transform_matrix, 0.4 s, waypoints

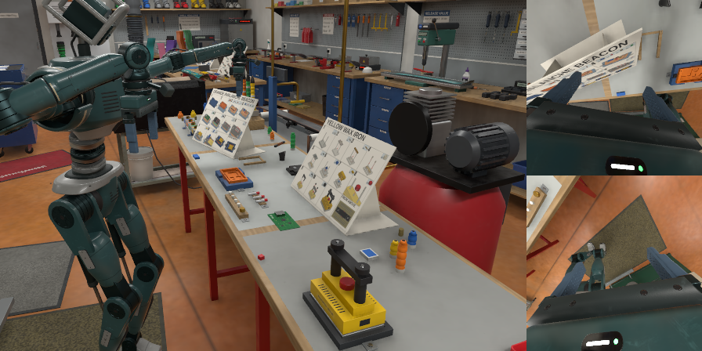R 358 -333 332, 0 0 -100, 0 -100 0, 110. L 403 625 297, -2 1 -100, 13 -99 -1, 110. Base. Camera 814 -1287 622, -15 92 -36, 99 15 -1
right matrix: 1.000 -0.001 0.001 0.358 -0.001 -1.000 0.003 -0.333 0.001 -0.003 -1.000 0.332; gripper: 0.110
left matrix: 0.992 0.129 -0.015 0.403 0.129 -0.992 0.006 0.625 -0.015 -0.008 -1.000 0.297; gripper: 0.110
base: 0.000 0.000 0.000

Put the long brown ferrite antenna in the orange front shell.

right matrix: 1.000 -0.001 0.001 0.358 -0.001 -1.000 0.002 -0.333 0.001 -0.002 -1.000 0.332
left matrix: 0.992 0.129 -0.015 0.403 0.129 -0.992 0.005 0.625 -0.014 -0.007 -1.000 0.297
base: -0.031 0.073 -0.096
